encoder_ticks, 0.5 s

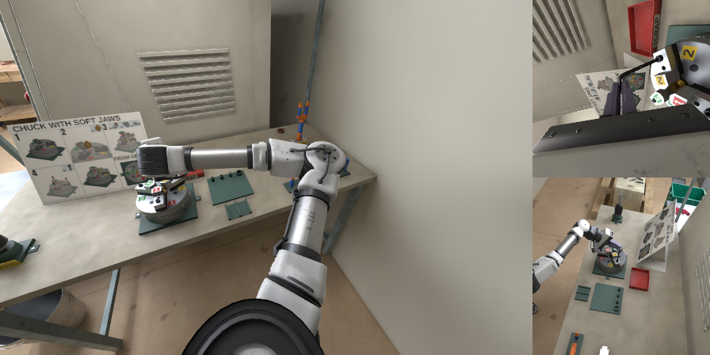R joints 37 100 -81 123 -134 68 -15, 774 248 204, 80 34 -50, -46 -18 -87, 5. Torso joints 608. Base. Camera 252 -14 546, 73 -12 -67, -16 -99 0
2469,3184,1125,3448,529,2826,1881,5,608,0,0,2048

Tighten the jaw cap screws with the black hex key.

2381,3211,1104,3415,505,2991,2018,0,608,0,0,2048
